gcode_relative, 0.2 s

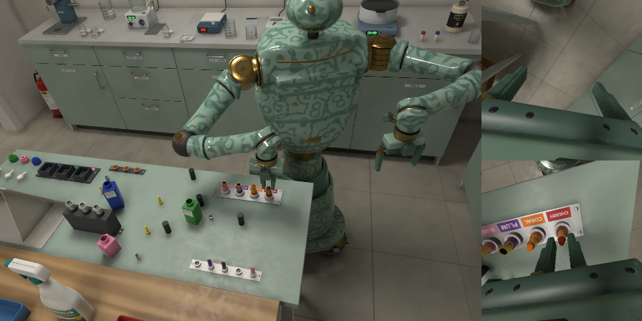R 350 -215 70, -3 0 -100, 35 94 -1, 20. L 399 198 132, 0 0 -100, 0 100 0, 110. Base. Camera 1125 -323 952, -72 2 -69, 12 99 -9

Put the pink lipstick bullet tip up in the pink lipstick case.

T1 G91 G1 X11.6 Y-3.9 Z16.5
